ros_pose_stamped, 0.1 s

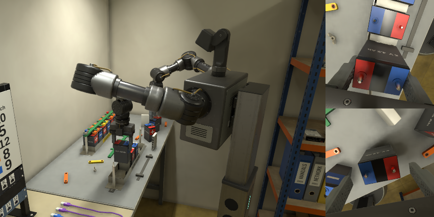R 558 -297 124, 0 0 -100, 4 -100 0, 99. L 411 228 157, 0 0 -100, -94 -33 0, 70. Base. Camera -294 1071 749, 47 -82 -33, -86 -52 5
right_pose: {position: {x: 0.5580, y: -0.2966, z: 0.1236}, orientation: {x: -1.000, y: -0.022, z: -0.001, w: 0.001}}
right_gripper: {position: 0.0985}
left_pose: {position: {x: 0.4106, y: 0.2276, z: 0.1567}, orientation: {x: -0.816, y: 0.578, z: 0.000, w: 0.003}}
left_gripper: {position: 0.0699}
base: {forward: 0.0000, left: 0.0000, turn_left: 0.000}

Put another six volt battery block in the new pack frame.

right_pose: {position: {x: 0.5582, y: -0.2966, z: 0.1074}, orientation: {x: -1.000, y: -0.022, z: -0.001, w: 0.001}}
left_pose: {position: {x: 0.4114, y: 0.2257, z: 0.1256}, orientation: {x: -0.816, y: 0.578, z: 0.000, w: 0.003}}
left_gripper: {position: 0.0580}
base: {forward: 0.0002, left: 0.0000, turn_left: 0.001}
